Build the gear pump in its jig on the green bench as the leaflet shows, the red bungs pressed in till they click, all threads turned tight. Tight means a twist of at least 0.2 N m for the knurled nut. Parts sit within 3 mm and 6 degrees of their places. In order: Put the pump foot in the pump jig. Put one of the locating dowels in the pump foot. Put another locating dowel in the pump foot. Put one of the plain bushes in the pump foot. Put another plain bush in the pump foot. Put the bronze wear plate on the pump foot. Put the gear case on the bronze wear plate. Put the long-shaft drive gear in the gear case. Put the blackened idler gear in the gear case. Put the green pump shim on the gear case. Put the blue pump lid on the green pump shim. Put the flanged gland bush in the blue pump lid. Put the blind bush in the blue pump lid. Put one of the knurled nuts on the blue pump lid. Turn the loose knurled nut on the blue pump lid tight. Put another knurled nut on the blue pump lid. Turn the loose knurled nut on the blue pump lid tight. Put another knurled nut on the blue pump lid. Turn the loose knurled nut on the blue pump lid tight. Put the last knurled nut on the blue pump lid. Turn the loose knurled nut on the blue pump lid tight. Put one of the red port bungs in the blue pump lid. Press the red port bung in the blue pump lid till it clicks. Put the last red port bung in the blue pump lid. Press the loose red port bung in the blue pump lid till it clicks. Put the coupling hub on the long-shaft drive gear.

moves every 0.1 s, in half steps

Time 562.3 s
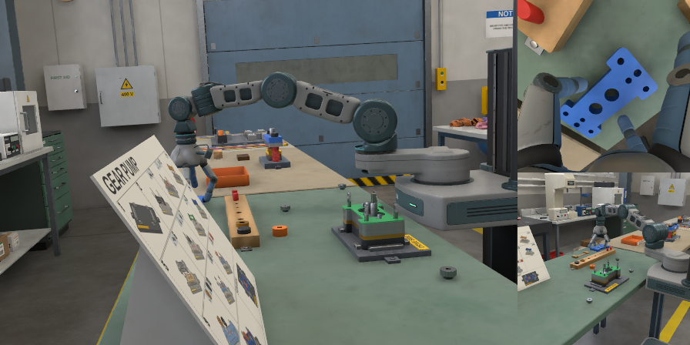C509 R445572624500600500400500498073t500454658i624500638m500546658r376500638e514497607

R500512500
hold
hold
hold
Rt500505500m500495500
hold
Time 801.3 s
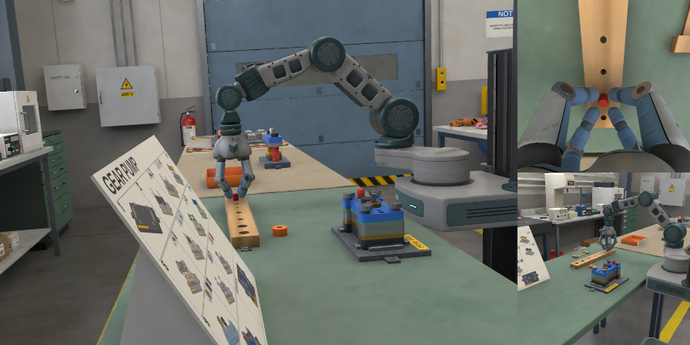C509 R479565606500600500423500564027t500477657i523500657m500523658r477500658e546476613

hold
Rt500505500i495500500m500494500r506500500
hold
Rt500505500m500494500r506500500
Rt500505500i495500500m500494500r506500500
Rt500505500i495500500m500494500r506500500
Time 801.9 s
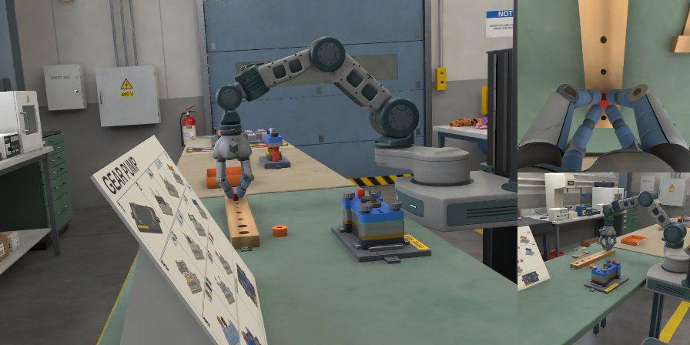C509 R479565606500600500423500564015t500483657i518500657m500516658r484500658e546476613

Rt500505500i495500500m500494500r506500500
Rt500503498i496500498m500494497r505500497
Rt500508495i488500493m500487492r513500492
Rt500512492i480500488m500479487r520500487
Rt500513492i479500487m500478486r521500487
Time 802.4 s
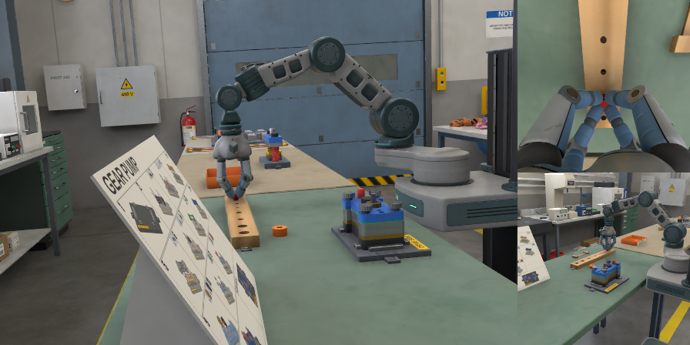C509 R479565606500600500423500564010t500485657i515500657m500514658r486500657e546476613

Ri480500488m500479487
Rt500512494
hold
hold
R500474500
R503448495e512490500
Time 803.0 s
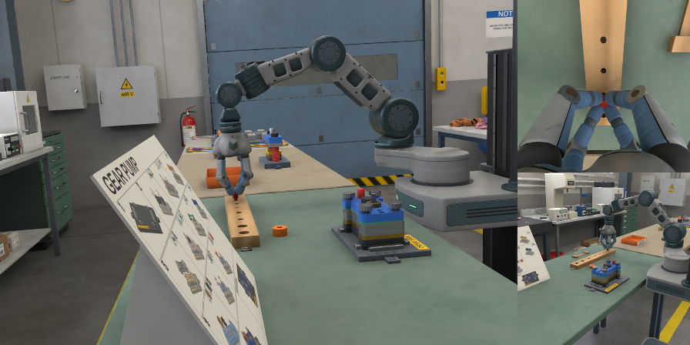C509 R478561606500600500423500564010t500485656i515500657m500514657r487500657e547475613

R518436473e527480493
R536438447e540470484
R550456423e542470476
R558476413
R560488410
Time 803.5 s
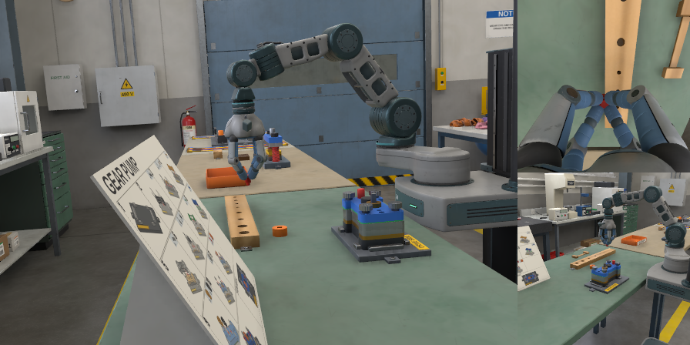C509 R490550589499600500423499564009t500485656i515500657m500514657r487500657e557468609

R562488406
R562486406
R561486408
R561488408
R562488406
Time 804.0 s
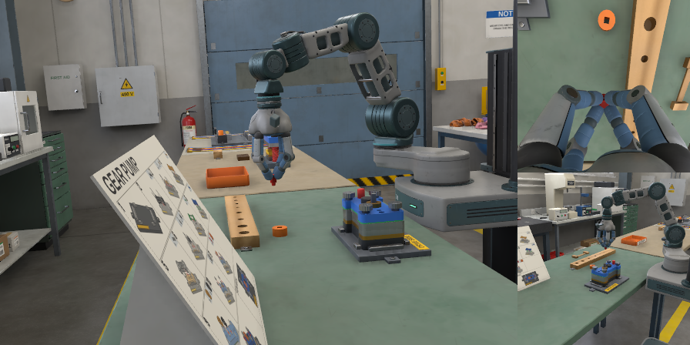C509 R505547567499600500423500564009t500485656i515500657m500514657r487500657e565463602

R562486406
R561488408
R561488408
R561488408e507506465
R561486408
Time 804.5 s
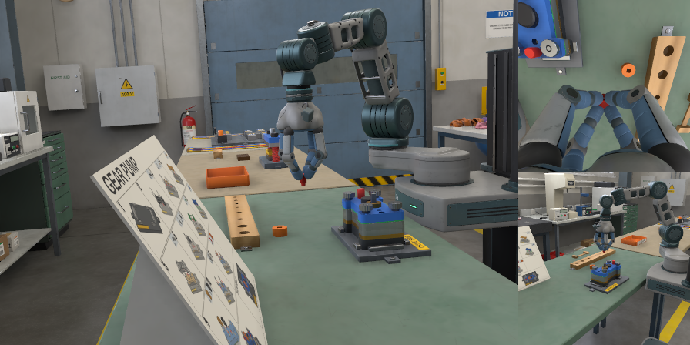C509 R523543540500600500423500564009t500485656i515500657m500514657r487500657e569462593

R561488408
R562488406
R562488406
R561486408
R561488408
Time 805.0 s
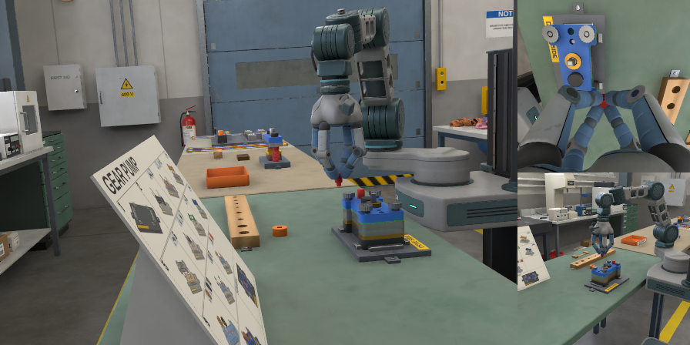C509 R539540515500600500423500564009t500485656i515500657m500514657r487500657e569463581

R561488408
R560492410
R555508414
R549528424e504526442
R529540454
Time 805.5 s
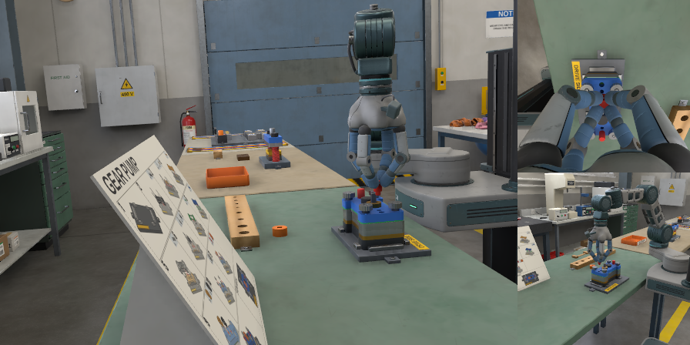C509 R554542493500600500423500564009t500485656i515500657m500514657r487500657e569467564

R510542487
R499526502
R499510502
hold
hold
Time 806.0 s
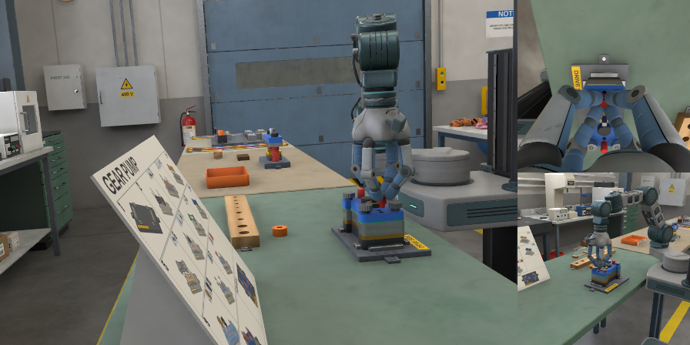C509 R554547493500600500423500564009t500485656i515500657m500514657r487500657e570469562

R498504503499500502500
R498510503
hold
hold
hold
R500502500
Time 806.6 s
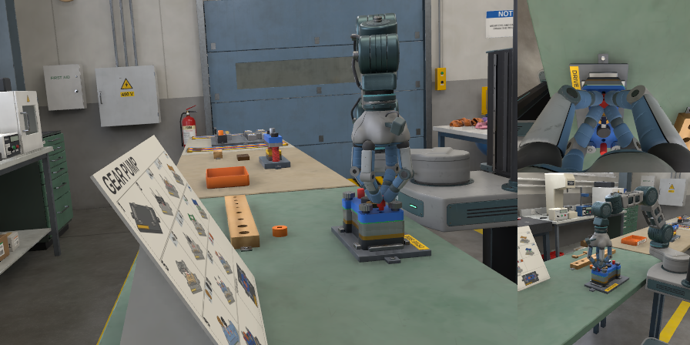C509 R554548493499600500423500564009t500485656i515500657m500514657r487500657e570469562

R500504500498500499500
R500508500
R500508500
R500510500
R499512502
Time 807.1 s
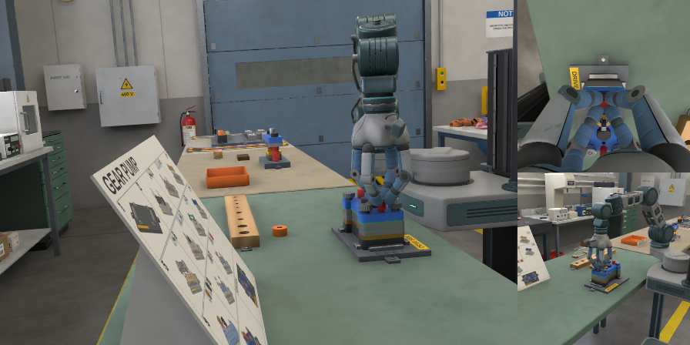C509 R554550493500600499423501564009t500485656i515500657m500514657r487500657e570469562

R499514502
R501516503
R501518503
R501522503
R501524503
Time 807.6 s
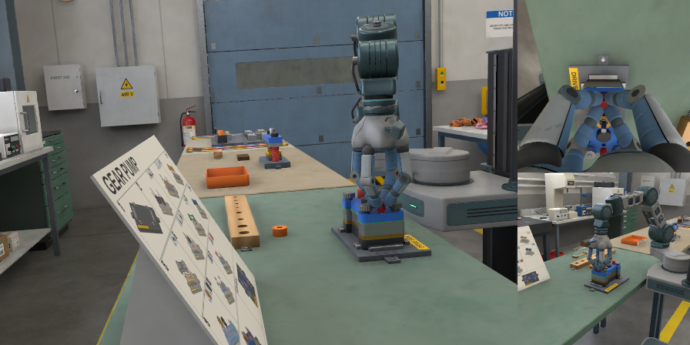C509 R554551493499600498423501564009t500485656i515500657m500513657r487500657e570469563

R501528503
hold
hold
hold
R500512500
R500502500t500510495i485500492m500485492r515500492
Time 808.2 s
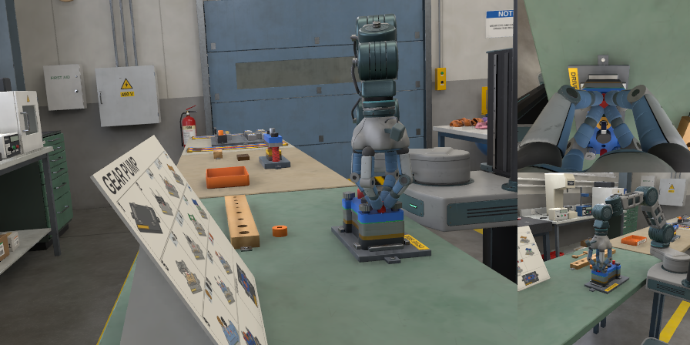C509 R554551493500600498423501564009t500485656i516500657m500513657r487500656e570469562

R500500500t500503499i495500498m500495498r505500498
R500500500t500499500i501500500m500501500r499500500
Rt500497500i503500500m500503500r497500500
Rt500496500i503500500m500505500r495500500
hold
